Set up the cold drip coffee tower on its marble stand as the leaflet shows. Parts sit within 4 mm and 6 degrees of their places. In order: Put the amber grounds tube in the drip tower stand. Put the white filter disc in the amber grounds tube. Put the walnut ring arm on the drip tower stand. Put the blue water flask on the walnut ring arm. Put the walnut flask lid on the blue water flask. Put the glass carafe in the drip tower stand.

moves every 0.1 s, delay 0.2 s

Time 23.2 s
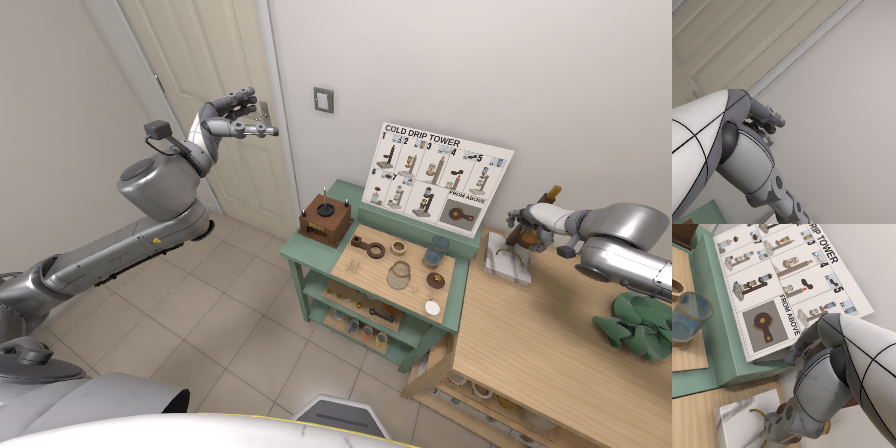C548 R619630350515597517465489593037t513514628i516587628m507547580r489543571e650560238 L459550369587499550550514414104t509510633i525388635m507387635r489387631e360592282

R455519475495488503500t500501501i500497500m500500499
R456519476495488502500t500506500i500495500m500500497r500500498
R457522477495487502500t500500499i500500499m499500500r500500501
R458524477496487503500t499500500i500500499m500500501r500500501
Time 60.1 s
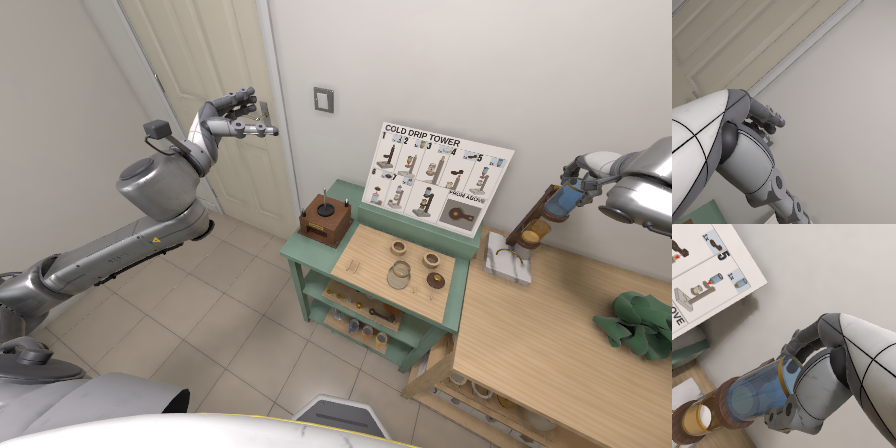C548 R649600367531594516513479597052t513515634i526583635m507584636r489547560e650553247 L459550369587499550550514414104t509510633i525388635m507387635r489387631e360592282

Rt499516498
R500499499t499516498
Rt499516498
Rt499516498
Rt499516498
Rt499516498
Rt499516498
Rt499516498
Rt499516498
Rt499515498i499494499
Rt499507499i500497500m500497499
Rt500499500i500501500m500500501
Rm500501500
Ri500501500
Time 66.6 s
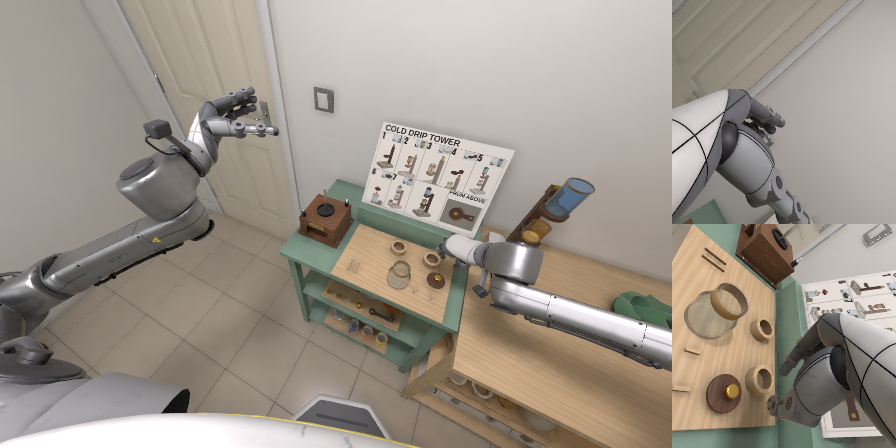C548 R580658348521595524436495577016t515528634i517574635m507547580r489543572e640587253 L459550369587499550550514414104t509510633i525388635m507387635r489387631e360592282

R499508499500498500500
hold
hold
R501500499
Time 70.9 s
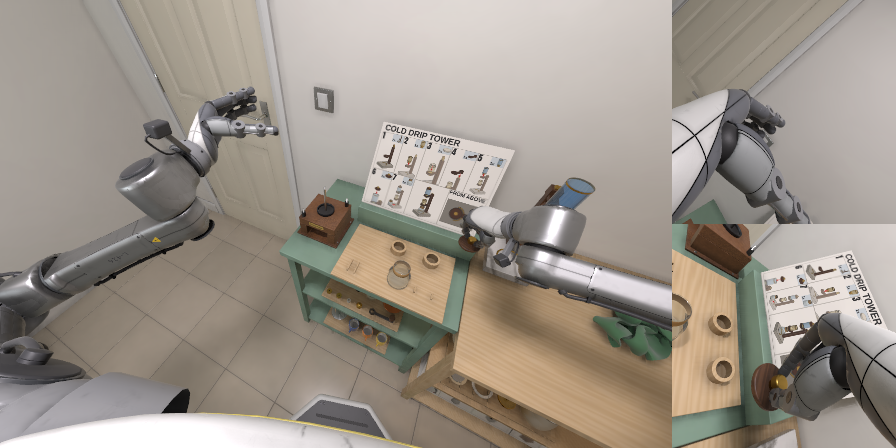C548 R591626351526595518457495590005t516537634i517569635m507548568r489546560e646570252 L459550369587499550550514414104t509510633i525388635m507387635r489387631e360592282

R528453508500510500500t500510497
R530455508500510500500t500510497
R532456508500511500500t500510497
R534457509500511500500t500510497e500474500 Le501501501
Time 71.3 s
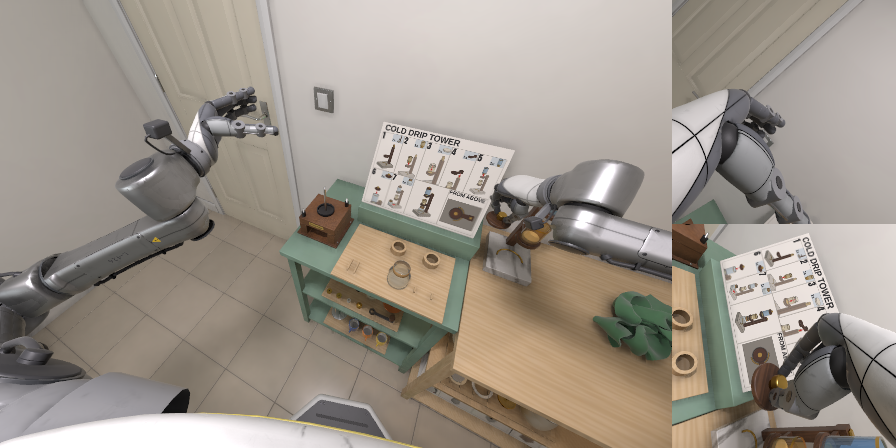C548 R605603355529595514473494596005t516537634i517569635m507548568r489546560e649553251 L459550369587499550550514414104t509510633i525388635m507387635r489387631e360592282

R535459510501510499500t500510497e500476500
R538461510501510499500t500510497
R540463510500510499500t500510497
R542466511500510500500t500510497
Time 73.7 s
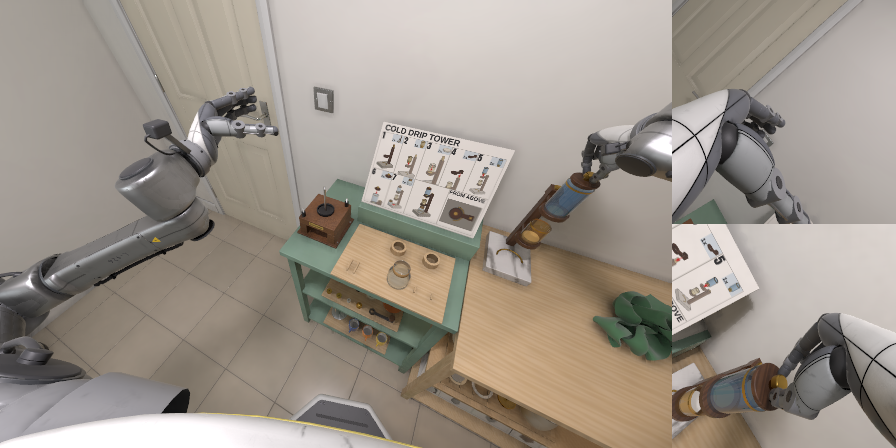C548 R648586366534594501513494599005t516537634i517569635m507548568r489546560e648545253 L459550369587499550550514414104t509510633i525388635m507387635r489387631e360592282

Rt500510497
R500500500t500510497
R500500499t500510497
Rt500510497
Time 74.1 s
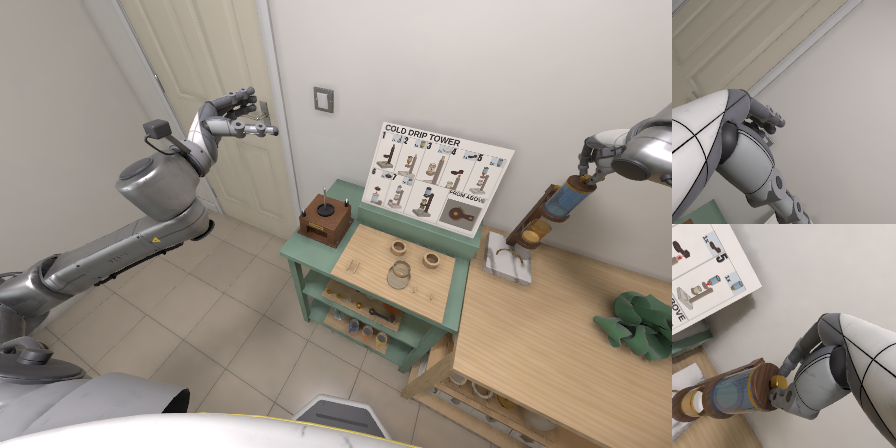C548 R648588366534594501513494599005t516537634i517569635m507548568r489546560e648546253 L459550369587499550550514414104t509510633i525388635m507387635r489387631e360592282

Rt500510497
Rt500510497
Rt500510497
Rt500505499i500495499
Rt500501500i500499500
Rt500499500i500501500
hold
Rt500499500i500501500
Ri500501500
Rt499497500i500504500
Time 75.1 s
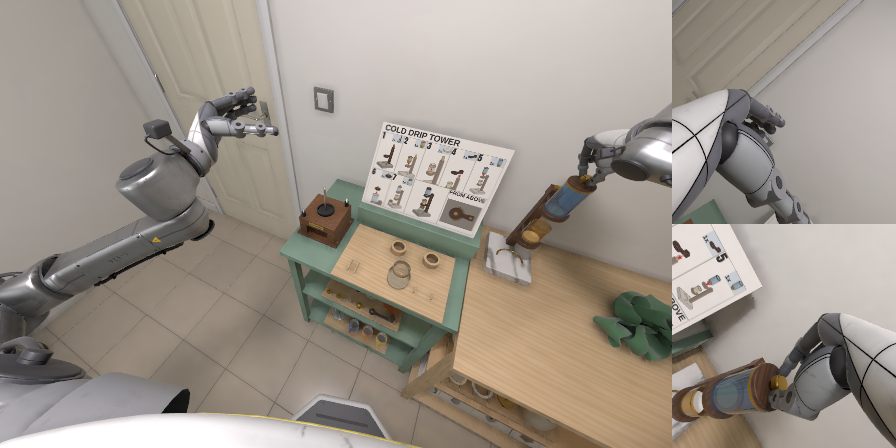C548 R648588366534594501513494599008t516535634i517570635m507548568r489546560e648546253 L459550369587499550550514414104t509510633i525388635m507387635r489387631e360592282

R499499499i500503500
Ri500501500
Rt500496499m500499505r500498504
R499496499m500498508r500499506
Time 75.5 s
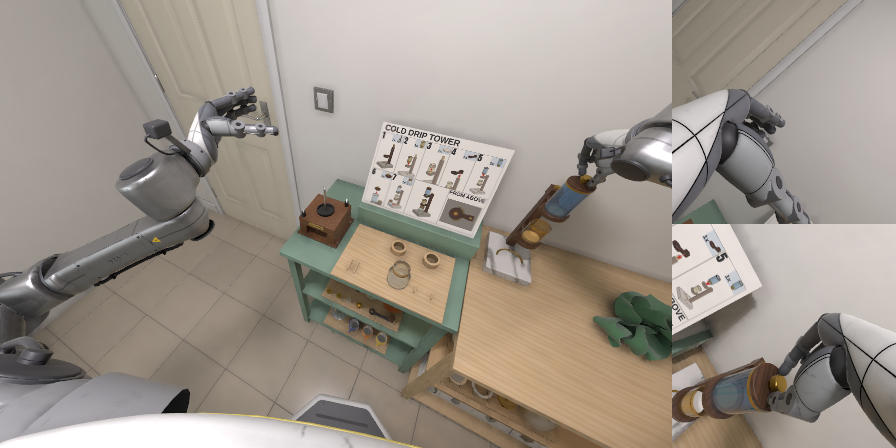C548 R648588366534594501513494599013t515532634i517573635m507548568r489546560e648546253 L459550369587499550550514414104t509510633i525388635m507387635r489387631e360592282

R499492499t499497500i499500500m500498508r500499506
R500485498m500500506r500499506
R500478498i499501501m500500502r500499505
R499476499m500500502r500499504
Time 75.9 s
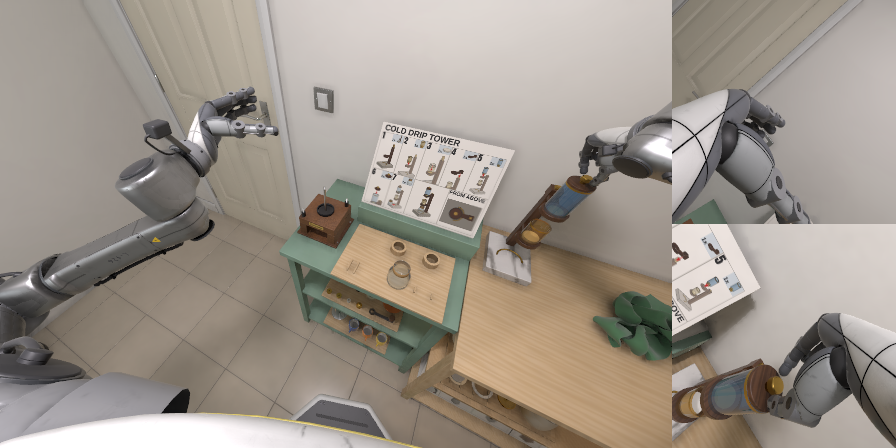C548 R648585366534594501513494599015t515528634i516573635m507546577r489544567e648545253 L459550369587499550550514414104t509510633i525388635m507387635r489387631e360592282

R499481499m499501502e498491505
R499489499
R500494499
hold
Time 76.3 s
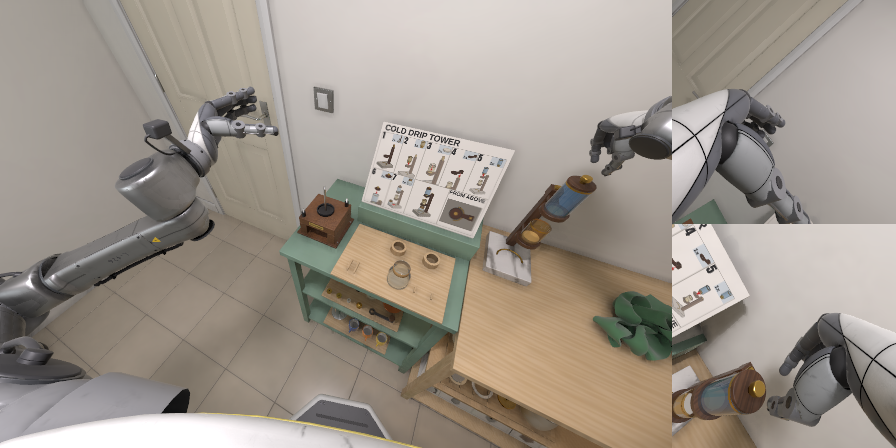C548 R648577366534594501513494599016t515528634i516574636m507547579r489543571e648541254 L459550369587499550550514414104t509510633i525388635m507387635r489387631e360592282

Rm500500501
hold
Rt500499500i500501500m500500501
Rt498491502i500511502m500501510
Rt496478502i503523502m499514536
Rt495468499i506531499m499545550
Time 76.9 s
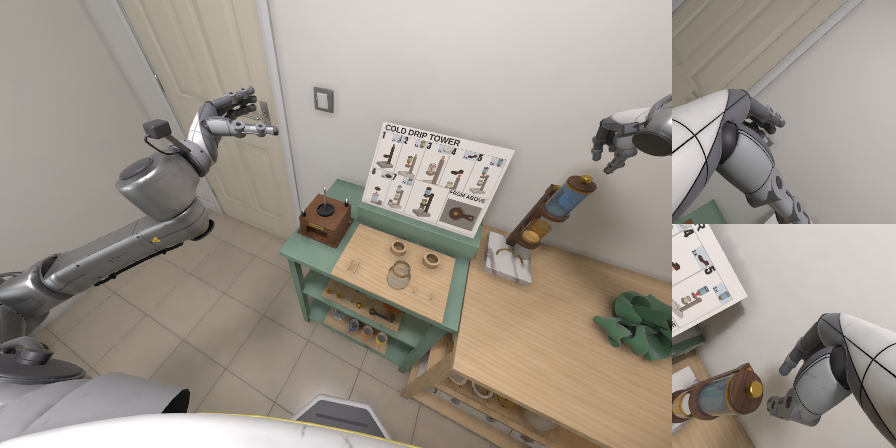C548 R648577366534594501513494599017t515527634i516575636m506547581r489543571e648541254 L459550369587499550550514414104t509510633i525388635m507387635r489387631e360592282

Rt496473497i506523497m500559541
Rt497483497i507515497m501545517
Rm501525502
Rm501511499
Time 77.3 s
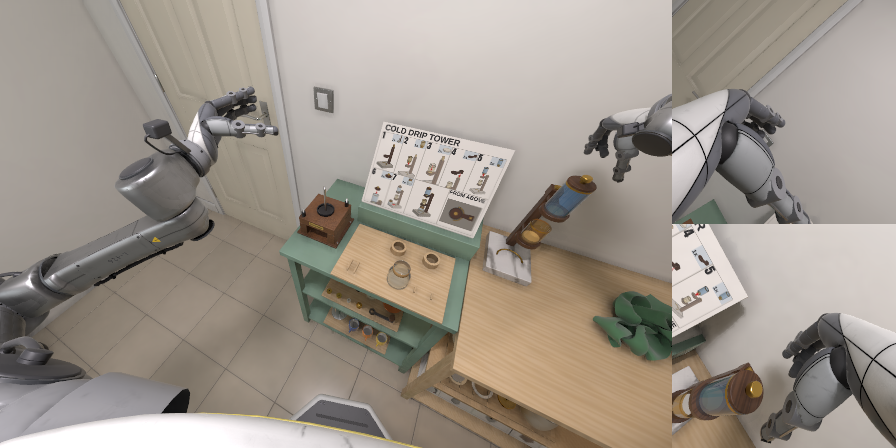C548 R648577366534594501513494599091t509495634i522608636m506596635r489543571e648541254 L459550369587499550550514414104t509510633i525388635m507387635r489387631e360592282

Rm501506500
R496499497500500501500t501504501i500496501m500494501
R492498494501501503500t501507501i500492501m500491501
R483499489502502506500i500490500m500490500
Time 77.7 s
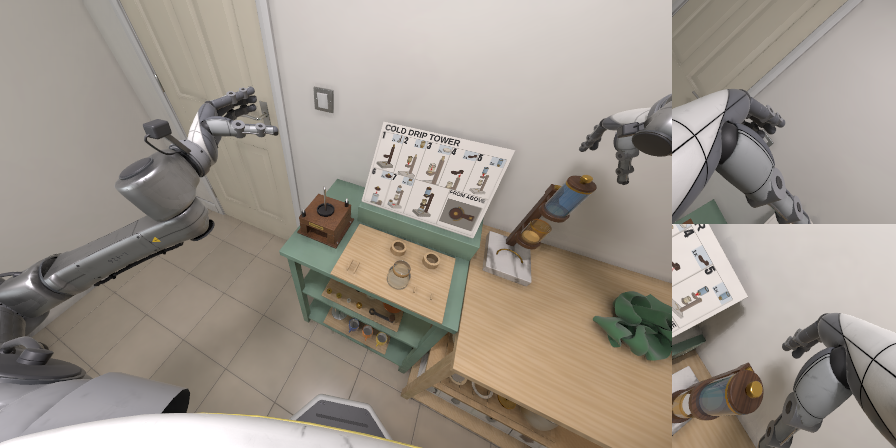C548 R648577366533594501513494599104t509490633i526612635m507612635r489543571e648541254 L459550369587499550550514414104t509510633i525388635m507387635r489387631e360592282

R473502483504503509500t501504500i500497500m500496500
R466507478505504512500t500503500i500498500m500497500
R461514476505504514500t500503500i500497500
R460520476505504515500t501503500i500497500
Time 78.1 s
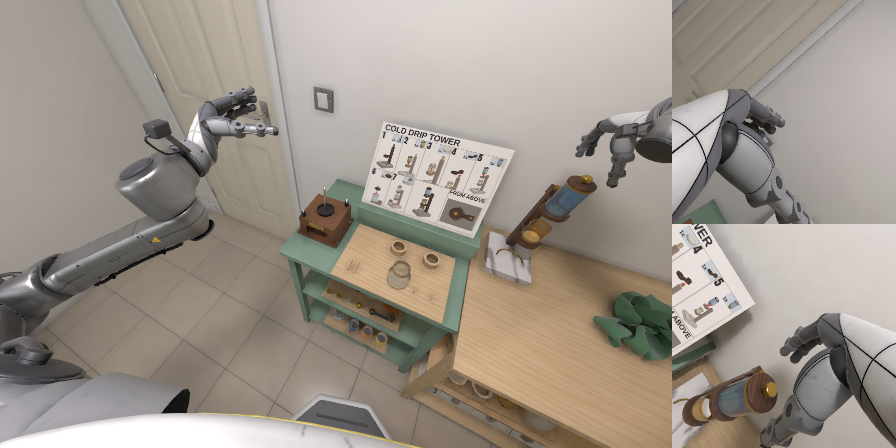C548 R639578361524597504517491598089t510498634i526604636m507602635r489543571e649540247 L459550369587499550550514414104t509510633i525388635m507387635r489387631e360592282

R460525477505504516500t500501500i500501500m500499500
R461528479505504516500t500506500i500499500m500496499r500500498
R462531479505505516500t500501500i500499500m500500499r500500501
R464532481505505516500t500502500m500499500r500500501
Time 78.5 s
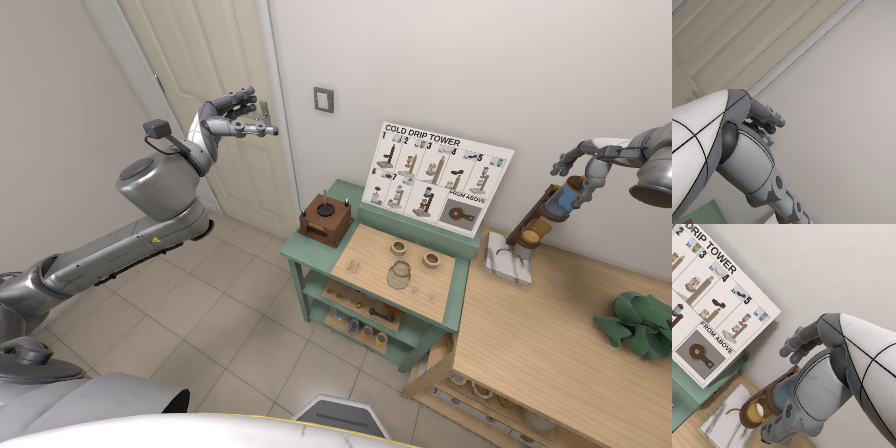C548 R621588352503599512526488596084t510501634i526602636m507600636r489543571e651542239 L459550369587499550549514414104t509510633i525388635m507387635r489387631e360592282

R464534482505504516500t500498500m500502501e502520490 Le501500501
R464536483505504516500
R465537484505504516500m500501500
R466538485506504516500
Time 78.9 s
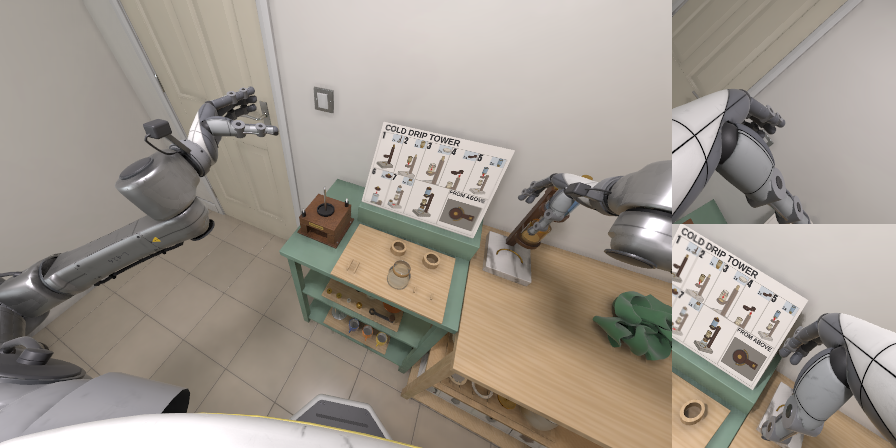C548 R604602345481596520535488593081t511503634i526600636m507600636r489543572e652551234 L459550369587499550549514414104t509510633i525388635m507387635r489387631e360592282

R466538487506505516500
R467540488505505515500
R467541490505504515500
R467542492506504515500
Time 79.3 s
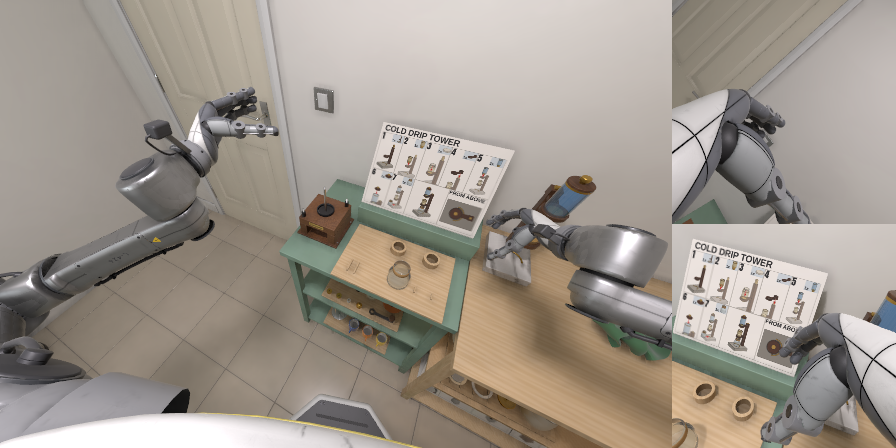C548 R589619339461587530545489589082t511502634i526600636m507600635r489543572e649575229 L459550369587499550549514414104t509510633i525388635m507387635r489387631e360592282

R468542494506505515500e468569482
R469543497506505516500e462566481
R469543500506505516500
R471542502506504514500
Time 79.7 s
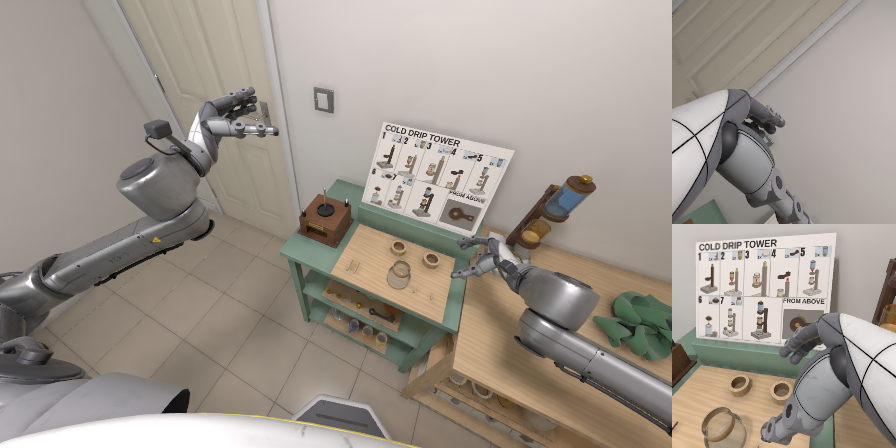C548 R576634337447576538552493585082t511502634i526600636m507600635r489543572e640597223 L459550369587499550549514414104t509510633i525388635m507387635r489387631e360592283

R474539505505504513500
R480531506504504511500
R487520505503503507500
R493510503502501504500
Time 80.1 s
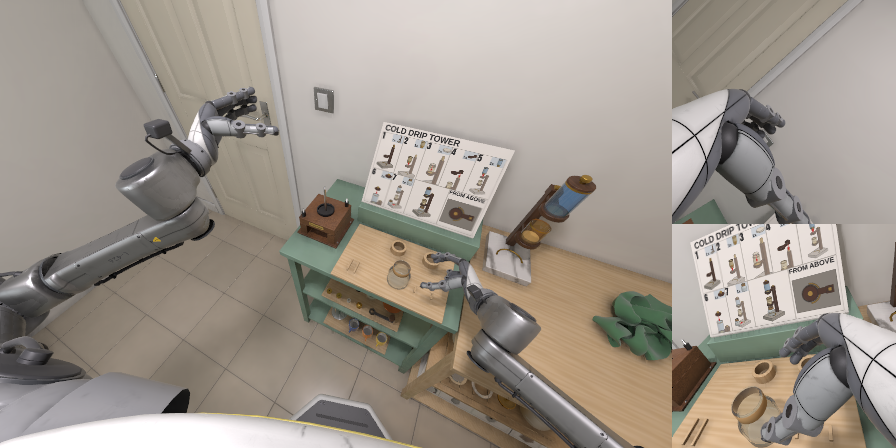C548 R562653339434558548558499581082t511502634i526600636m507600635r489543572e614626214 L459550369587499550550514414104t509510633i525388635m507387635r489387631e361592283

hold
hold
hold
hold
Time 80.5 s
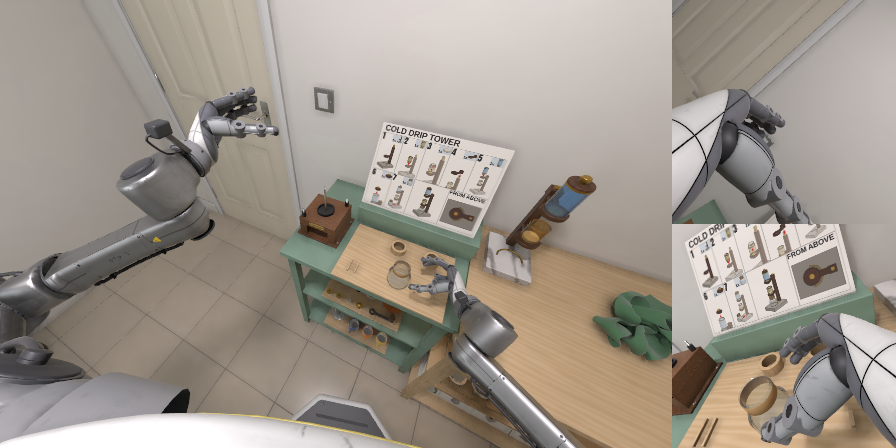C548 R559657341432553550560500580082t511502634i526600636m507600635r489543572e610629213 L459550369587499550550514414104t509510633i525388635m507387635r489387631e361592283

R497504502
R494510506e492506508
R489517509e485510510
R486522510e479514511
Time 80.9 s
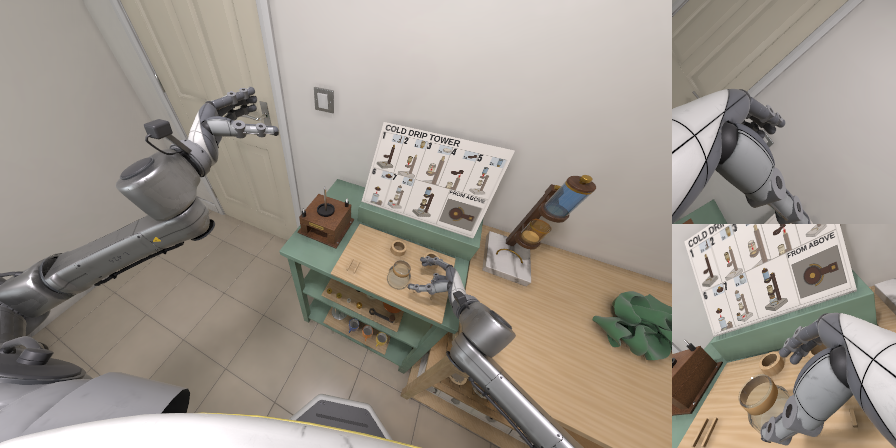C548 R558660342432553551560500580082t511502634i526600636m507600635r489543572e608631215 L459550369587499550550514414104t509510633i525388635m507387635r489387631e361592283

R485523511e476515511
R486521510e476513510
R489516507e480509508
R492512504e486506506
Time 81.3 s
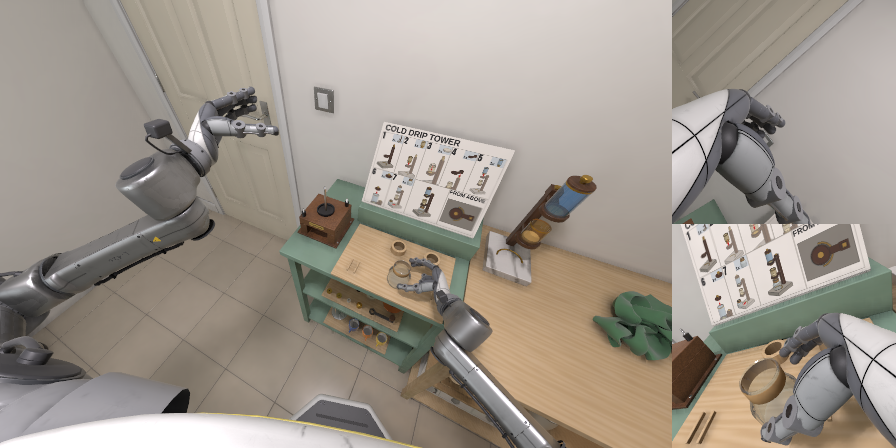C548 R552669347432553550559500580082t511502634i526600636m507600635r489543572e598637218 L459550369587499550550514414104t509510633i525388635m507387635r489387631e361592283

R496506502
hold
hold
hold
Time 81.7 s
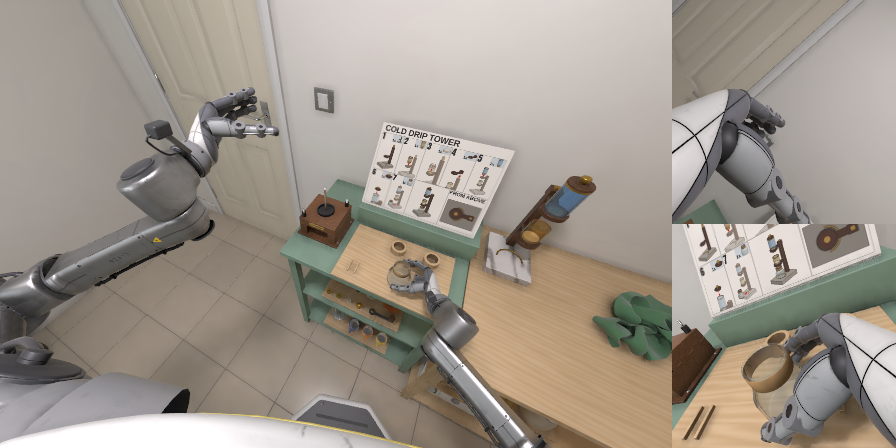C548 R549673349432553551560500580082t511502634i526600636m507600635r489543572e594638220 L459550369587499550550514414104t509510633i525388635m507387635r489387631e361592283

hold
hold
R502499499
hold
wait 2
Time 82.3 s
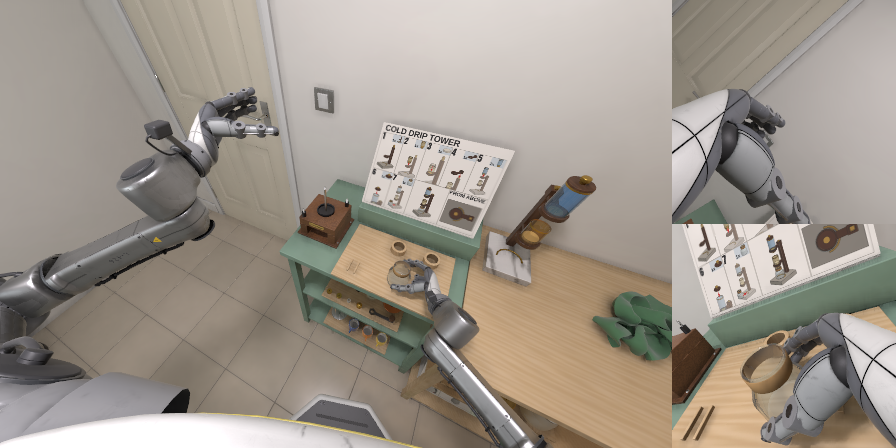C548 R550673349432553551560500580082t511502634i526600636m507600635r489543572e595638220 L459550369587499550550514414104t509510633i525388635m507387635r489387631e361592283

Rt500501500i500498500m500497500
Rt501505500i500495500m500493500
Rt501508500i500492500m500490500
Rt502509500i500490500m500494500
Rt500497500i500497500m500495500
Ri500497500m501500500
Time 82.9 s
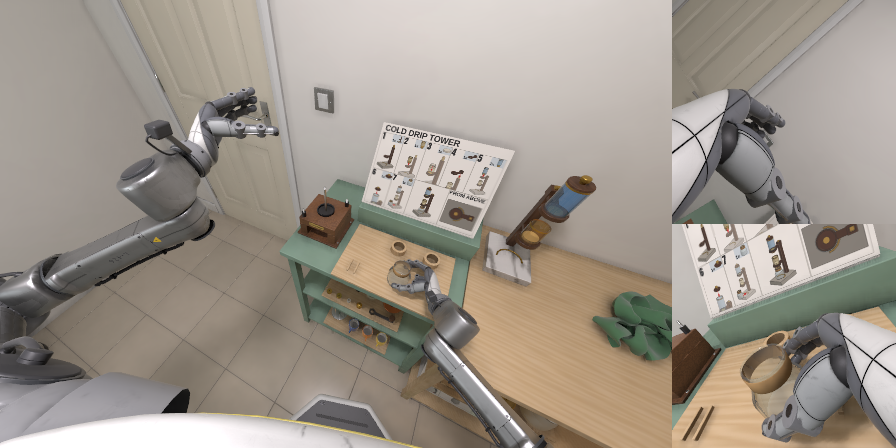C548 R550673349432553551560500580068t512508634i526592636m507592635r489543572e595638220 L459550369587499550550514414104t509510633i525388635m507387635r489387631e361592283

Rt500504500i499500500m500498500r500500499
Rt501512499i499497499m500496499r500500497
Rt501517499i499495499m499493499
Rt500514500i500494500r500500497
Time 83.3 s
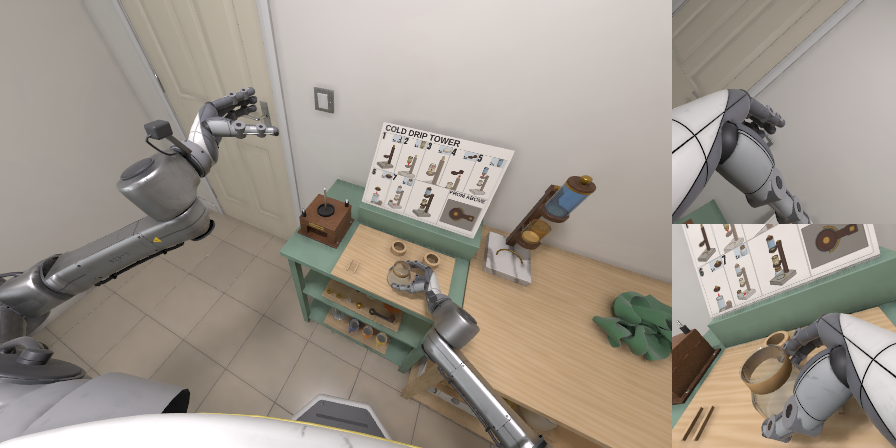C548 R550673349432553551560500580067t512508634i525591636m507591635r489543570e595638220 L459550369587499550550514414104t509510633i525388635m507387635r489387631e361592283

Rt500515500i500491500m500490499r500500497
Rt500515499r500500497
Rt500515499r500500497
Rt500515499r500501497
Rt500516499r500501497
